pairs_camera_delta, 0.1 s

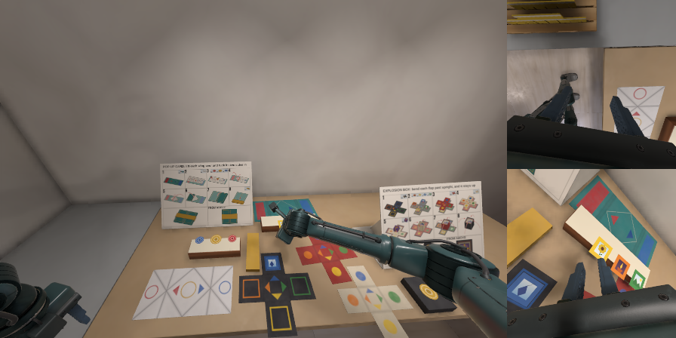R 123 234 675, -3 37 93, 53 -78 33, 22. L -397 361 354, 1 86 50, 20 -49 85, 65. Base. Camera 1432, 0 -87 -50

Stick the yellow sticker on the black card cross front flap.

R: position x=+4 y=-1 z=+5 rotation rx=+2.5 ry=-3.3 rz=-8.3 | L: position x=+0 y=+0 z=+0 | base forward=+0 left=+0 turn_left=+0.0
